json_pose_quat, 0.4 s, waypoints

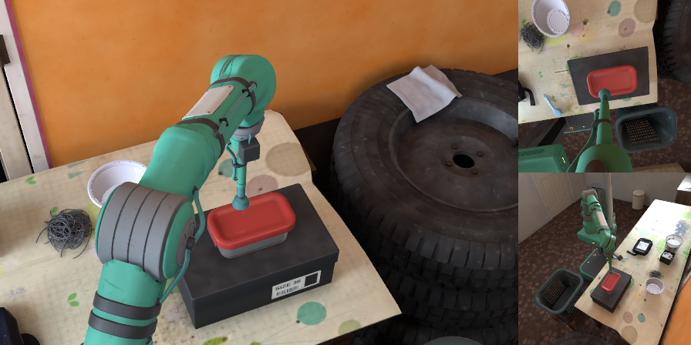R 476 497 257, 0 0 -100, 100 0 0, 40. Camera 130 -329 1356, 28 60 -75, 92 -39 3
{"arm": {"position": [0.476, 0.497, 0.257], "rotation": [0.001, -0.708, -0.706, -0.002], "gripper": 0.040}}

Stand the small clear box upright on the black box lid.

{"arm": {"position": [0.475, 0.481, 0.301], "rotation": [0.000, -0.708, -0.706, 0.001]}}
